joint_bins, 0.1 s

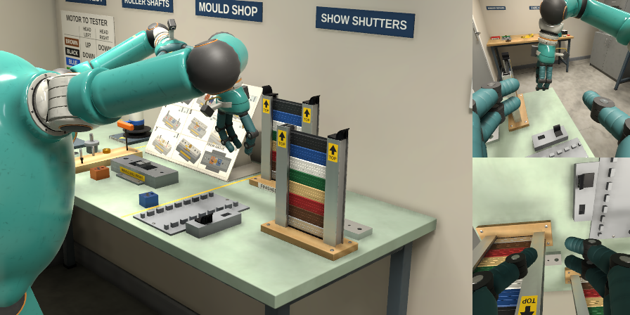R joints 83 106 -61 126 97 -78 -36, 395 -375 224, 22 -4 -97, 19 98 0, 30, tips 0 -24 146, 12 23 146, -12 23 146. L joints 86 16 -22 58 -61 88 -153, 477 -133 375, -47 -86 -21, -87 49 -6, 70, tips 0 44 146, 12 -43 147, -12 -43 147. Torso joints 466. Base. Camera -780 -1282 652, 75 59 -29, 62 -79 0

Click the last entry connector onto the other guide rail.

118 119 130 132 122 129 139 60 128 128 128 128 128 128 128 128 128 128 128 128 127 128 128 127 142 128 128 128 128 128 128 128 128 128 128 128 128 128
